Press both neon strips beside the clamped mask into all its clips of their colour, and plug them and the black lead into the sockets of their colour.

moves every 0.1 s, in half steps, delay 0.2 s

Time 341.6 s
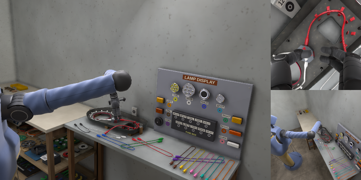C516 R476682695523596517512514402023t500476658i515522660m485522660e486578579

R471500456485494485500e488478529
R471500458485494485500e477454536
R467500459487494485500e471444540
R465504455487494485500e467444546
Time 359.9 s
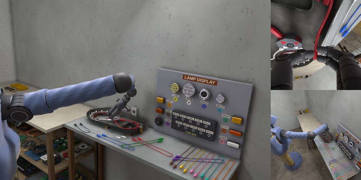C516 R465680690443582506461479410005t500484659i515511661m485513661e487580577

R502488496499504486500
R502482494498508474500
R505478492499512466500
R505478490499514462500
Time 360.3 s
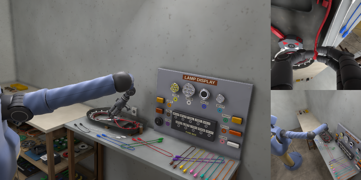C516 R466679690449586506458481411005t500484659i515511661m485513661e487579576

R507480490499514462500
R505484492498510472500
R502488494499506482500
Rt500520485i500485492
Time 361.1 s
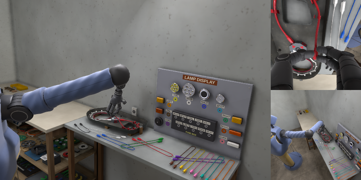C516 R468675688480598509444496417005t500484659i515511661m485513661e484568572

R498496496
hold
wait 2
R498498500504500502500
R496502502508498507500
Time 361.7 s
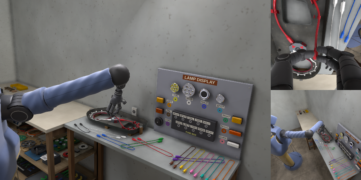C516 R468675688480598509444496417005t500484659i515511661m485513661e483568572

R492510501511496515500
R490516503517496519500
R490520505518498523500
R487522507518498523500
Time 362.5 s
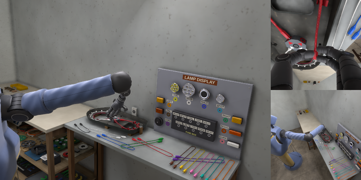C516 R465682691459588523448498415005t500484659i515511661m485513661e487576562

R494512506503500510500
R494506504504500506500
hold
hold
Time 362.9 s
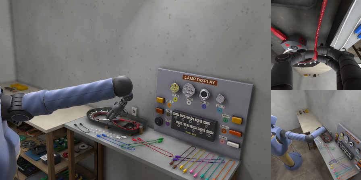C516 R463687693450582526448496415005t500484659i515511661m485513661e488581563

hold
R498498498
hold
R500498498500500496500
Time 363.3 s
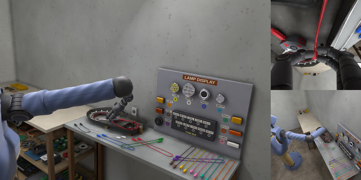C516 R463687694449582527448496414005t500484659i515511661m485513661e488582562

R500500498498500494500
R502504496497500490500
R504506496497502488500
R506506494493504487500
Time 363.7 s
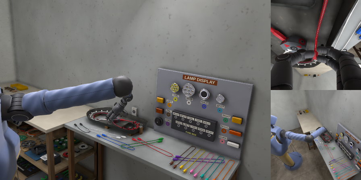C516 R463688694451583526448497414005t500484659i515511661m485513661e488581563

R509506493489504489500
R511508493487506491500e502512528
R513506493486506493500
R511504491486506495500
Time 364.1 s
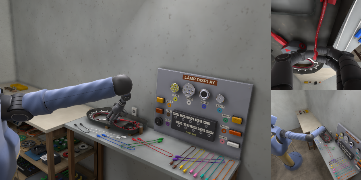C516 R466690693459589522446496416005t500484659i515511661m485513661e488580566

R507504492488504497500
R504502494492504497500
R502500494494502498500
R500496496
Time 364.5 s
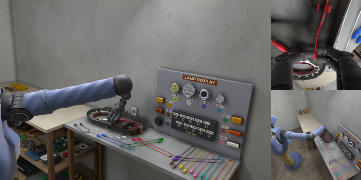C516 R468692691463592515442490419005t500484659i515511661m485513661e488582570

hold
hold
R502496498498504500500
R506496498494508498500
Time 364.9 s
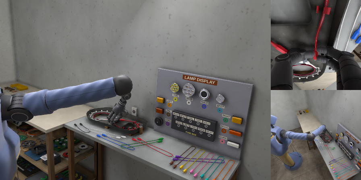C516 R468692691463592513442489420005t500484659i515511661m485513661e488582572

R510498497490516493500
R514498497487522491500
R516498497483528489500
R514500499479530488500
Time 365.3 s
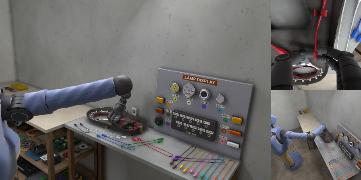C516 R470692691467594512434486426005t500484659i515511661m485513661e488583573

R512500501477534488500
R510500503477534490500
R506500502482528493500
R502500502486522493500
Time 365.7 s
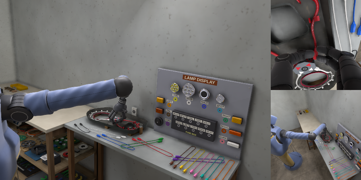C516 R474693691477597503417482447005t500484659i515511661m485513661e488587580

R502498500486520495500e500532534
R500498500488516495500e498518530
R502498500490514495500e494500530
R500498500494510498500
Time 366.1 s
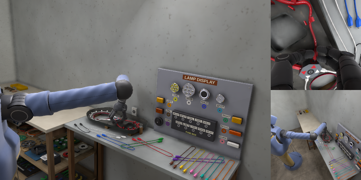C516 R475694692480598496409480464005t500484659i515511661m485513661e488593587

hold
hold
hold
hold
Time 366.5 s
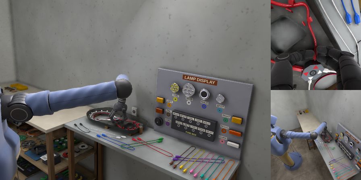C516 R476694693482598494407480470005t500484659i515511661m485513661e488592590

R496498500e497496510
R494500500e497494508
Re498494506
Re495488508
R498496500e495488510
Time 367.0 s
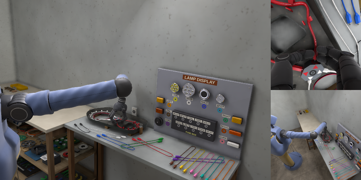C516 R475694693482598494407481469005t500484659i515511661m485513661e487590591

R496496502e495490512
R498494502e495490512
R498496502t500519486i500484490e495490510
R496496504e493486516
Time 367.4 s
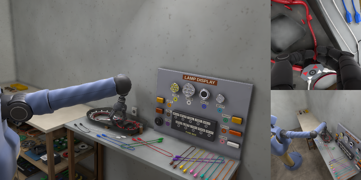C516 R475694693482598494407481469005t500484659i515511661m485513661e486586592

R496496504e493488516
R496496504
hold
hold
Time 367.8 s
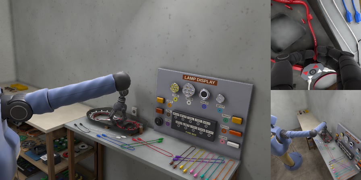C516 R475694694482598493407481470005t500484659i515511661m485513661e485582593

R496498500
hold
R498496498e497498508
Re493484510
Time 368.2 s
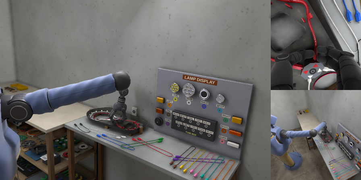C516 R475694694482598494407481470005t500484659i515511661m485513661e484582593

hold
R496494500e493488512
Re493488512
hold
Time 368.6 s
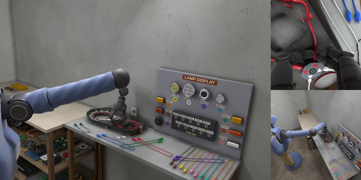C516 R475694694482598494407480470005t500484659i515511661m485513661e483578594

hold
R498496500
hold
R496496504e497502512
R493496510e493494520
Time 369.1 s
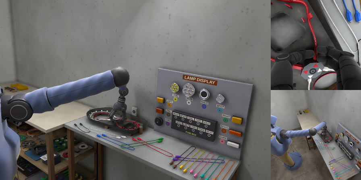C516 R475694694482598494407481470005t500484659i515511661m485513661e483576594

R493494514e490490523
R493496514e490490523
R493496514e493494520
R493496518t500518488m500483490e497506518
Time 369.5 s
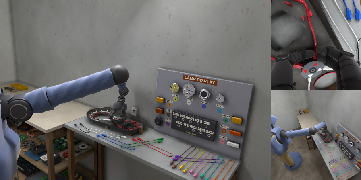C516 R474694695482598493407481470005t500484659i515511661m485513661e481574596

R491496519
R491496519
hold
hold
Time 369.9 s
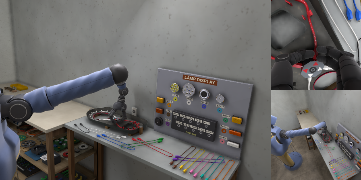C516 R474694696482598494407481469005t500484659i515511661m485513661e480572598

R493496514
R495496508500502500500
R496496504
R496496502
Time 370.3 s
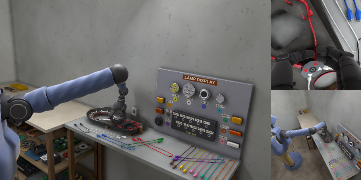C516 R474694696482598494407481469005t500484659i515511661m485513661e480572597

hold
hold
R496496498
R499496492
R499496490
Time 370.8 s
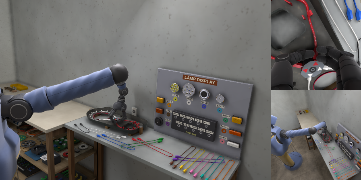C516 R474694696482598494407481469005t500484659i515510661m485513661e481572597

Rt500519487i500494498m500480489
hold
hold
hold
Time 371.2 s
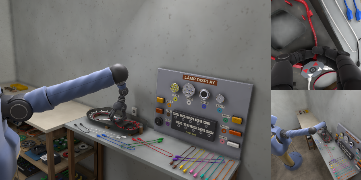C516 R474694696482598494407481469000t500485659i515498654m485513662e481572596

R498496496500500500500t500520487i500495497m500479487
hold
hold
hold
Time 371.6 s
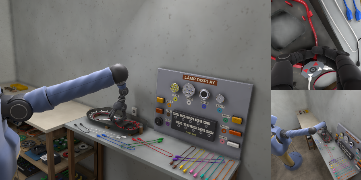C516 R474693695481598494407481469000t500486659i515498655m485514663e481572595

R498496498i500494496m500477486
hold
hold
hold
Rt500519488m500480488
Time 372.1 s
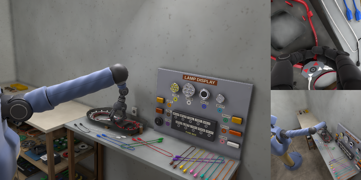C516 R475693695481598494407480469000t500486660i515498655m485514663e481572596

R498496494t500509495i500497499m500489495
R499498492t500499500i500501500m500499500
R499498490t500498500i500502500m500502500
Rt500497500i500503500m500503500
Rt500496500i500504500m500505500
Rt500490499i500513501m500509498
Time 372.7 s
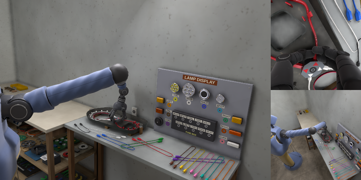C516 R475693695481598494407481469000t500485660i515499656m485514663e481572595

Rt500492499i500519503m500507498
Rt500495499i500518504m500504498
hold
hold
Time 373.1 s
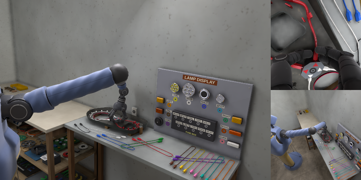C516 R475694695481598494407481470016t500477659i515510657m485521662e481572595

hold
Ri500501500
hold
R498496498
R498496500
R498494500
hold
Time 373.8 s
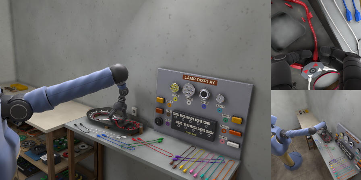C516 R475694695481598494407481470023t500476659i515521660m485522661e481572595

hold
R498496498
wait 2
R498498498t500506500i500495501m500494500
R500502496
R500504494i500495500m500494499
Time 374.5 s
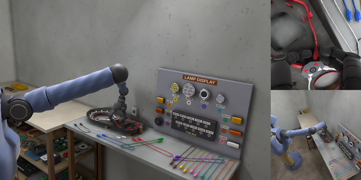C516 R475693695481598494407481470023t500476659i515521660m485522661e481572595

R498502494t500503500i500494500m500494500
Rt500503500i500494500m500494500
R498498496t500503500i500495500m500499500
Rt500504500i500494500
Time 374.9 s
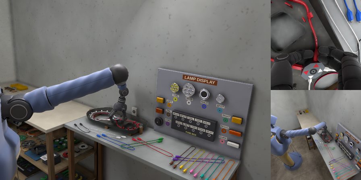C516 R475695695481598494407480470012t500482659i515516660m485516660e481572595

Rt500499499i500494499m500501499
Rt500501499i500499499m500496499
Rt500502497i500498497m500495498
Rt500504498i500498497
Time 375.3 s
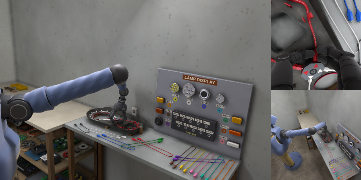C516 R475695694481598494407481470006t500484659i515511661m485515660e481572595

Rt500503499i500498499
hold
R498496500
Rm500496499
R496498504
R496498506
R495498508
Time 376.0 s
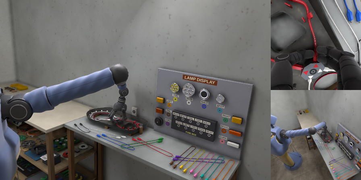C516 R475694694481598494407481470006t500484659i515510660m485514660e481572595

R495498508
hold
hold
hold
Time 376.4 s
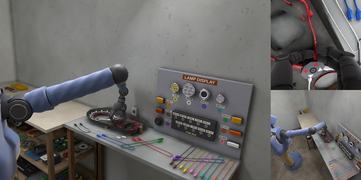C516 R474694696482598494407481469006t500484659i515511660m485514660e481573596

Rt500502499i500499499m500498499
R498498502t500501500i500499500m500499500
R498498500t500498500i500502500m500502500
R498498498t500497500i500503500m500503500
R498496496t500495500i500505500m500505500
R498494496t500493500i500510500m500509501
R498488496t500495500m500510501
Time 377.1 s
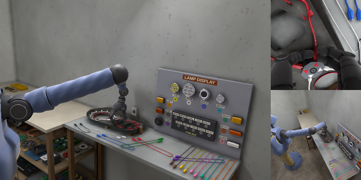C516 R475695696481598494407481469009t500482659i515513660m485515659e481573596

R500480496500498498500m500509501
R508472503502486498500m500506500
R515468509506472496500m500500499
R523470518510450495500m500497500
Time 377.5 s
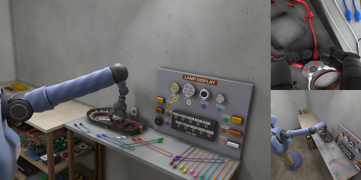C516 R475692695482598494407481468024t500477659i515521660m485525661e481571595

R526478524515430493500
R528484532515418491500
R529490536515414489500
R525494536513416489500
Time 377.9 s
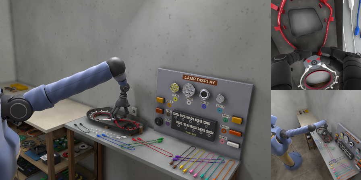C516 R481687700488599496429489430024t500476659i515522660m485523660e476563599

R522498534511422489500
R516498525507440490500
R511498515505462492500
R504496506504482496500
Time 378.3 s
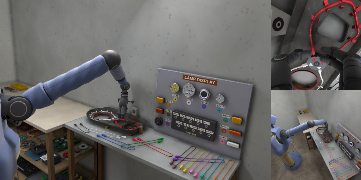C516 R487687709497600499482498402023t500476659i515522660m485523661e468554608

hold
hold
hold
R498504498508498499500
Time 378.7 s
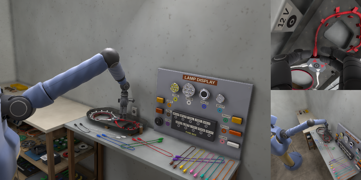C516 R488687710500600500494500400023t500476659i515522660m485523661e466551611

R500514496516496497500
R500524496518496497500
R498528498518498497500
R498522500
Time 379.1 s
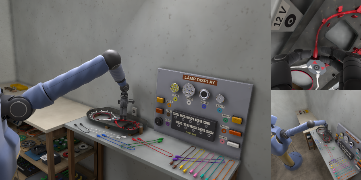C516 R488690710501600507496507400023t500476659i515522660m485523661e469553605

R498512500
R498504500
hold
hold
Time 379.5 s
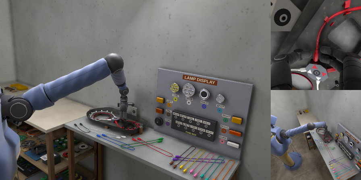C516 R488694711502599513497513401023t500476659i515522660m485523661e473558601

hold
Rt500504500i500496500m500495500
Rt500505500i500495500
Ri500495500m500494500
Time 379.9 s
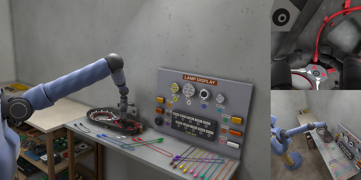C516 R488695711502599513497514401023t500476659i515522660m485522661e473558600

Rt500503500i500495500m500494500
Rt500503500i500495500m500494500
Rt500503500i500495500m500494500
Rt500504500i500495500m500500499
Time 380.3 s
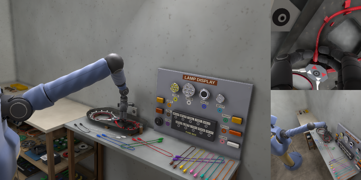C516 R488695711502599513497513401012t500481659i515516660m485516661e473558601

Rt500504500i500495500
Rt500499500i500495500
Rt500501499i500499499m500497499
Rt500503497i500497497m500495498
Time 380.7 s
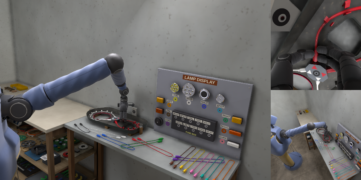C516 R488695711502599513497514401006t500485659i515511661m485515660e473558601

Rt500507496i500496497m500493498
Rt500507495i500496497m500492497
Rt500508496
Ri500495497
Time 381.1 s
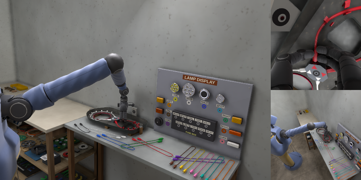C516 R488695711502599513497513401006t500484659i515510660m485514660e473558600

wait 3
R496496498
R494496498
R492496499
R488496499
R486496499
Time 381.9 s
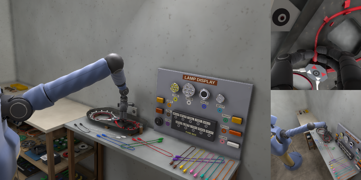C516 R488695711502599513497513401005t500484659i515510660m485514660e473558600

R488496499
R492496499
hold
hold
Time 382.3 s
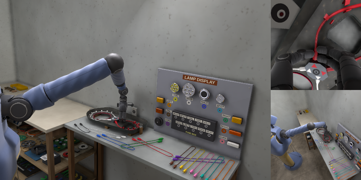C516 R487694711502599513497513401006t500484659i515511660m485514661e473557600

Rt500507496i500496499m500493496
R498498500t500505496i500497499
R500498498t500504497i500498500m500495497
R502496498
R504496498t500503498i500499500
Rm500496498
Rt500502498
